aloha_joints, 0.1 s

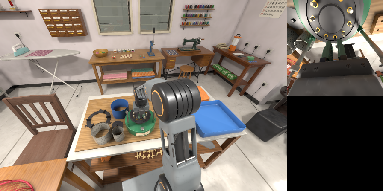R joints -1 19 111 0 49 9, 478 8 176, 1 1 -100, -14 -99 -1, 16. Torso joints 506. Base. Camera 21 140 744, 73 -24 -64, -31 -95 0
[-0.017, 0.335, 1.937, 0.008, 0.864, 0.152, 0.17, 0.506, 0.000, 0.000, 0.000]

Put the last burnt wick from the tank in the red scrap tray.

[-0.017, 0.343, 1.940, 0.008, 0.853, 0.152, 0.17, 0.506, 0.000, 0.000, 0.000]
